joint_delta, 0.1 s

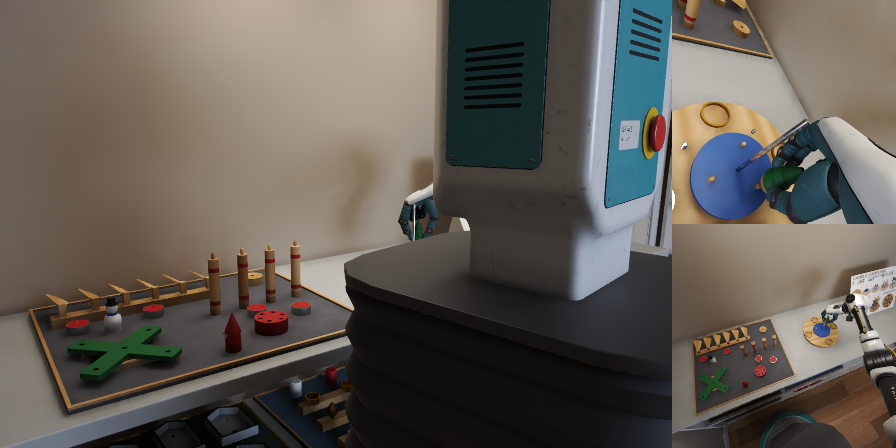R joints 38 45 57 66 -76 -54, 529 -540 913, 5 1 -100, 87 49 5, 19, tips 15 29 124, 24 62 125, 6 63 125, -10 43 57, -22 41 52. Torso joints 377. Base. Camera -248 525 1205, 69 -69 -20, -71 -71 0

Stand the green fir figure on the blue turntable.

R496498498501504497485t501507498i500497499m500496498r500500500l500499500 B500500500
